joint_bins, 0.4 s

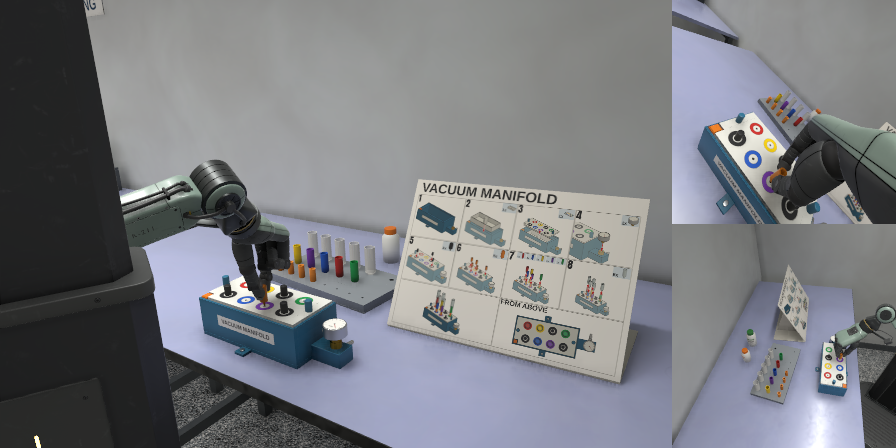R joints 83 -18 118 27 -69 -43, 225 -333 125, 5 -5 -100, 74 -67 7, 0, tips 20 42 148, 22 69 150, 8 53 76, -13 51 68. Torso joints 806. Base. Camera -722 -107 545, 88 -35 -31, -39 -92 -6

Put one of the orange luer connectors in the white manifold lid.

128 128 123 129 132 126 0 128 128 128 128 128 128 128 128 128 128 128 128 128 128 128 128
